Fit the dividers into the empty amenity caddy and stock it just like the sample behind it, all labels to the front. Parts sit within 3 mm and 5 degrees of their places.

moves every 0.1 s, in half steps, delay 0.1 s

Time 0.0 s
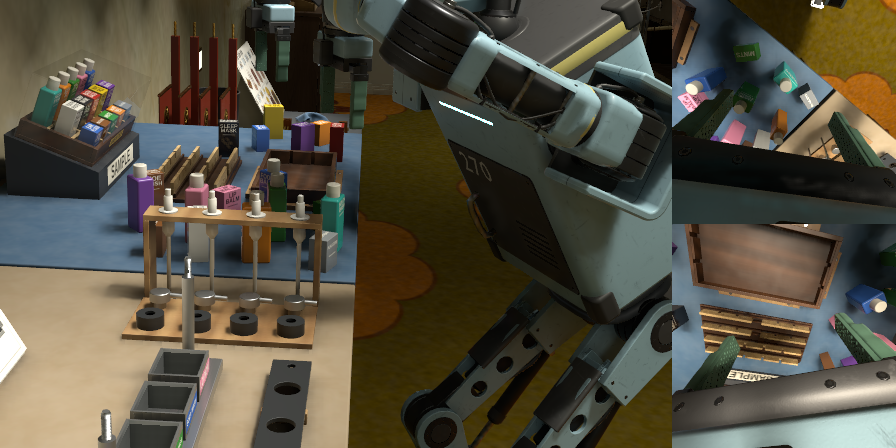C518 R476570695500600500538500407110e523528755 L508574617499600500538500407110e533534546

hold
B500499499
B500496496
B501491492
B501486488
B501482485
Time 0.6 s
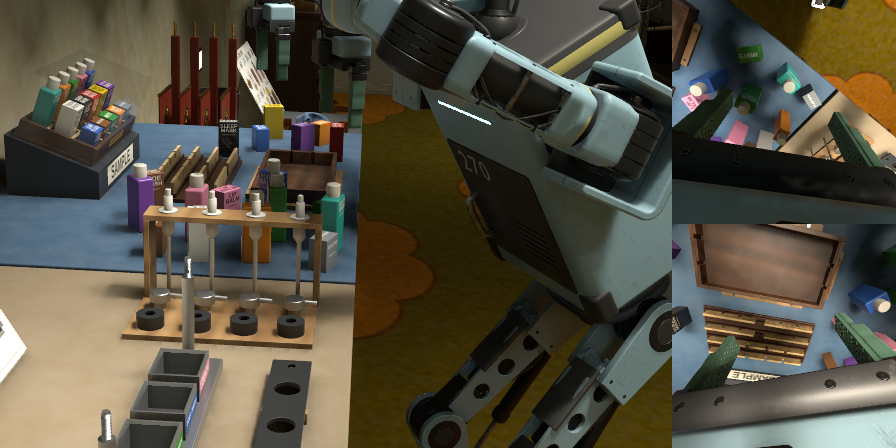C518 R476570697500600500536500407110e523528758 L507574619499600500536501407110e531534548

B501478481
B501475478
B502472475
B502469473
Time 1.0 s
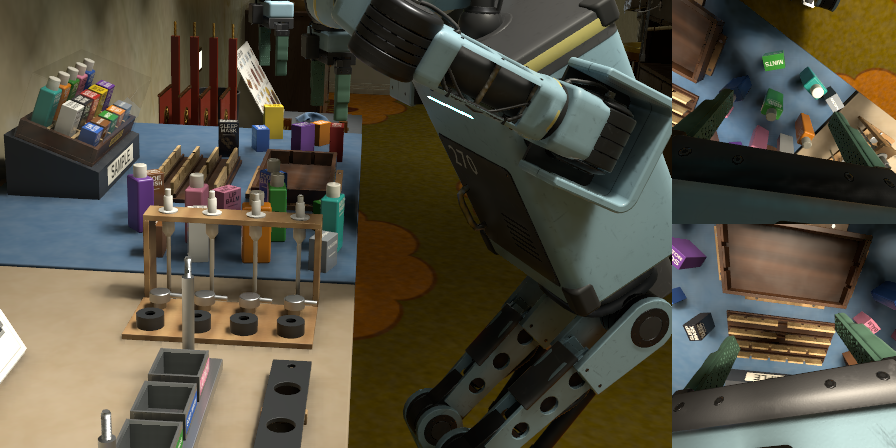C518 R475570713500600500531500405110e527528770 L502574633499600500531500405110e522534561

B501466471
B501464469
B502464468
B502464468
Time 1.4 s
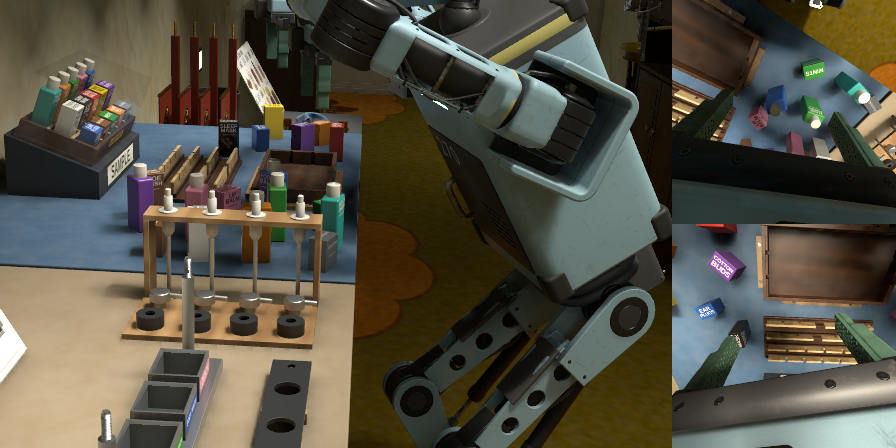C518 R476571734500600500524500403110e533528790 L497574652500600500524500403110e510534581

B502463468
B501463468
B501464468
B501466470
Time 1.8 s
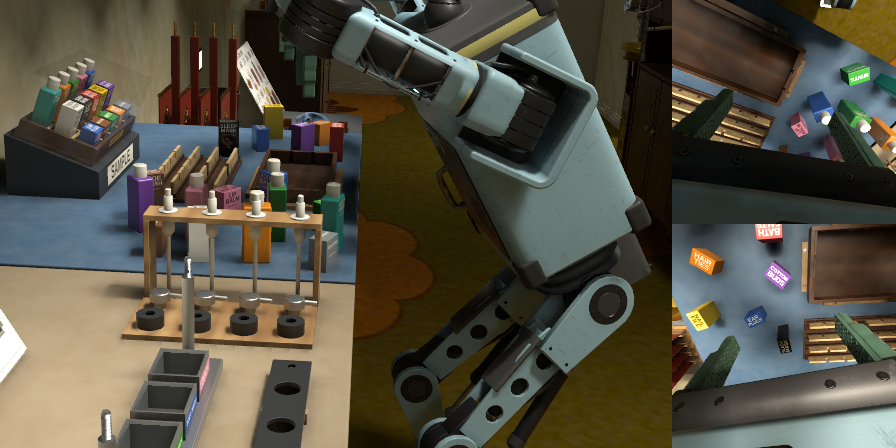C518 R480571764500600500513500401110e542528810 L492574680500600500513500401110e498534605

B502468472
B502471474
B501474477
B501477480
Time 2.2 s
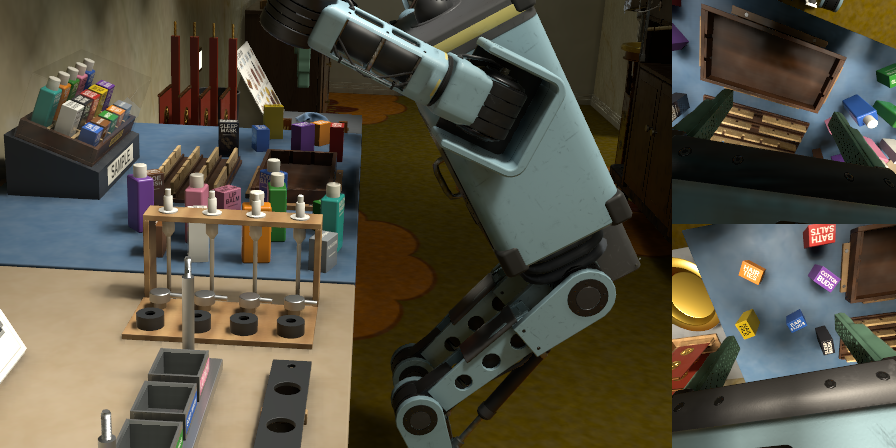C518 R486571784500600500505500400110e551528828 L490574700500600500505500400110e489534627

B501481483
B501485487
B501490491
B501494494
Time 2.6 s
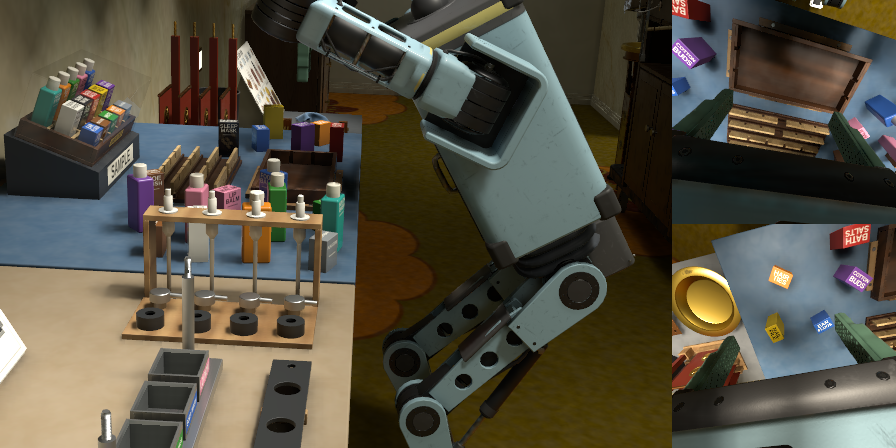C518 R491571799500600500499500400110e558528838 L490574715500600500499500400110e486534641

hold
hold
R521512506500498500460 L480512496500496500460
R543524513500494500460 L462526493500488500460
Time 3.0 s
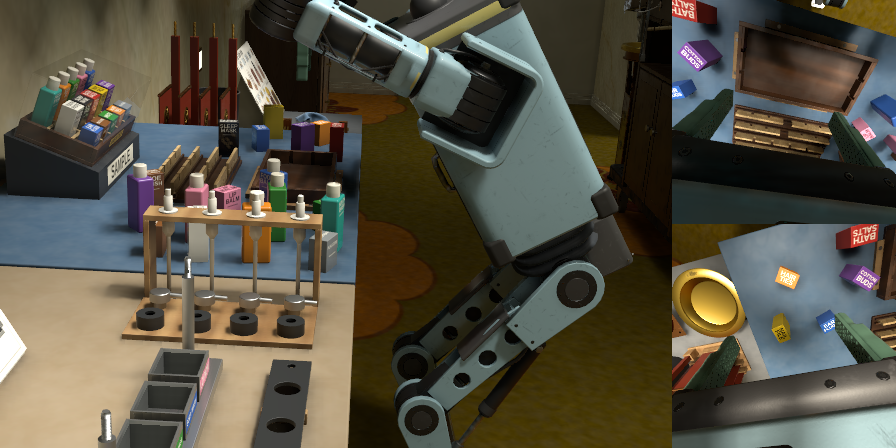C518 R492570803500600500497500400110e559528840 L490574719500600500498500400110e485534644

R553528517500488500460 L456532496500476500460
R556528518500482500460 L455532494500468500460
R553528515500480500460 L455530492500464500460
R536522508501482499464e496584517 L466522492500472500461
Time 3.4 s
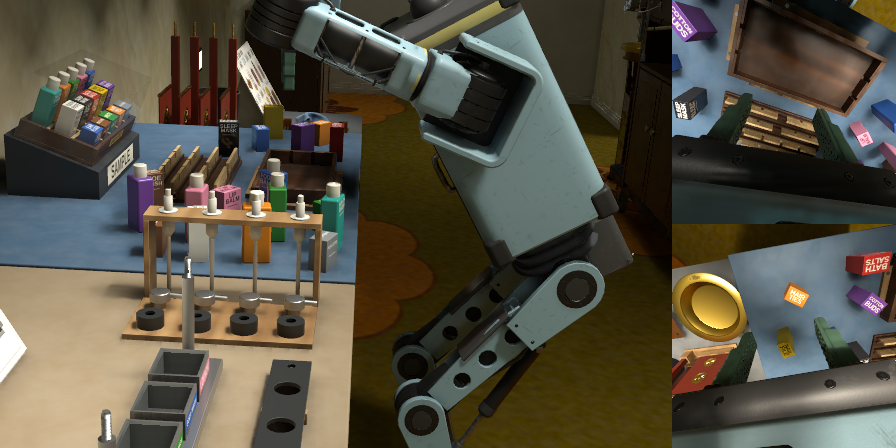C518 R503576806499600499506499400060e564546847 L481581717500600500514500401063e483537641

R520516504503486497500e515514502 L479514497500482500500
R518512505501492499500e540480497 L487508498500488500500
R518510505500494500500e544478496 L490508498500490500500
R515510505500492500500e536482495 L490506498501488501500
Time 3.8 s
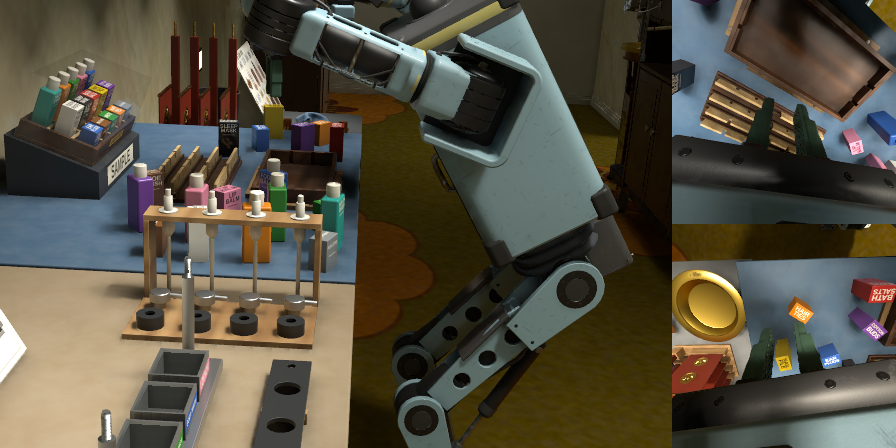C518 R509580808500600500516500401024e567555849 L475584716500600500530500405024e482539641

R514512504499492499500e530486495 L487508498500488500500
R515510502499492499500 L487508498500490500500
R515510502500492500500 L489508499500490500500
R514510504500492500500 L487508498500488500500
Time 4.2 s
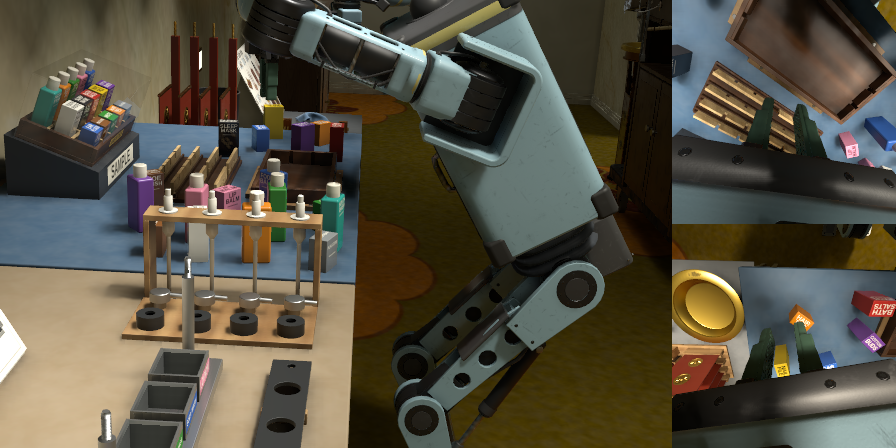C518 R512582809500600500521500402024e575551848 L473586716500600500537500407024e482540640

R514510504500492500500 L487508498500490500500
R514510504500492500500 L487508498500490500500
R510510499500490500500 L485510498499486501500
R484516482500478500500 L469522495499470501500
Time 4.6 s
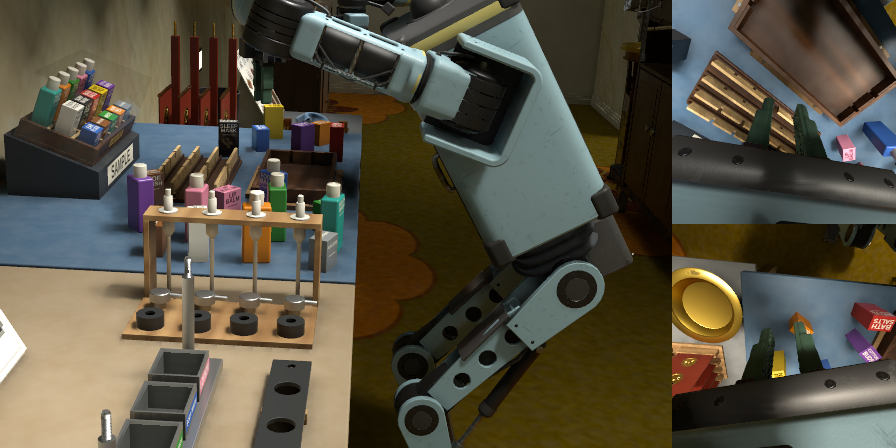C518 R515585810500600500528500404024e581548846 L470588715500600500546500411024e482541640

R454524463500468500500 L451536493500454500500
R446522460500468500500 L448536493501454499500
R455510470500474500500e385600511 L459526493500466500500
R463502476501480501500e406568500 L472518495500472500500
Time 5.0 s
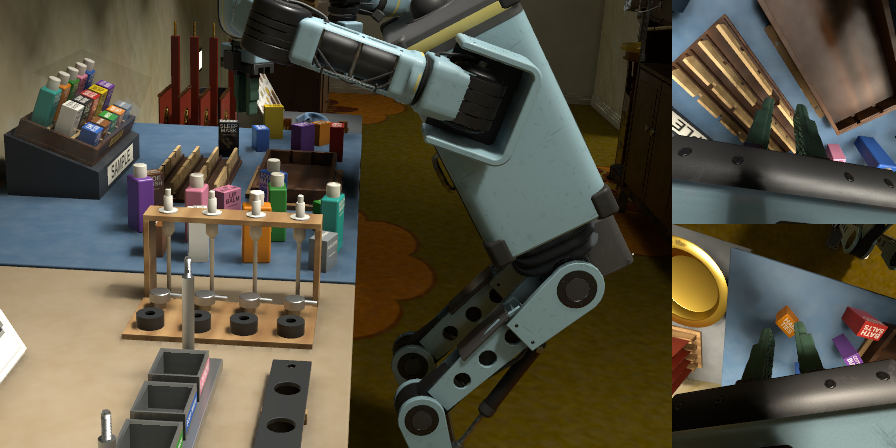C518 R508589804500600499547500412024e565560850 L461594714500600500569500428024e481544640

R466500477501482501500e430528493 L476518497501474501500
R465500475501482499500e440512492 L473520494501474501500
R448502468501474499500e429502486 L459528493500464500500
R426502456501462501500e408500475 L442538492500448500500
